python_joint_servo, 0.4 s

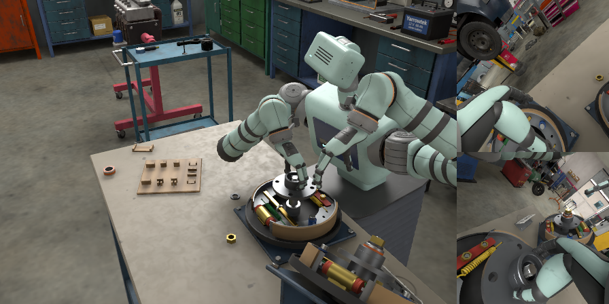R joints 86 14 -30 112 117 -126 58, 389 93 152, -1 0 -100, 11 99 0, 48, tips 13 8 105, 21 69 105, 6 68 105. L joints 114 97 -48 119 140 -119 93, 445 281 298, 0 0 -100, -100 0 0, 81, tips 13 10 103, 18 -89 104, 3 -90 105. Torso joints 137. Base. Camera 1031 804 814, -45 -73 -51, -84 54 -3
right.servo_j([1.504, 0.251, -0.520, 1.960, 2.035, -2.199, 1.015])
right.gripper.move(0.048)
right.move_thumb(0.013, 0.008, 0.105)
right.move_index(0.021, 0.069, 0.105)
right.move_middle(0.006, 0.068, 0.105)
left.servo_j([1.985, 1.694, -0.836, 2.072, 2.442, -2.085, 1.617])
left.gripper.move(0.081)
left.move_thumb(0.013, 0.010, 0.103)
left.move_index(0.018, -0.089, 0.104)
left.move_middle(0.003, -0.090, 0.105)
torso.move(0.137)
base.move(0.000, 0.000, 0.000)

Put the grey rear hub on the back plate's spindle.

right.servo_j([1.483, 0.241, -0.520, 1.969, 2.022, -2.208, 1.014])
right.gripper.move(0.033)
right.move_thumb(0.017, 0.051, 0.090)
right.move_index(0.018, 0.046, 0.100)
right.move_middle(0.005, 0.047, 0.098)
left.servo_j([1.984, 1.696, -0.836, 2.075, 2.441, -2.083, 1.618])
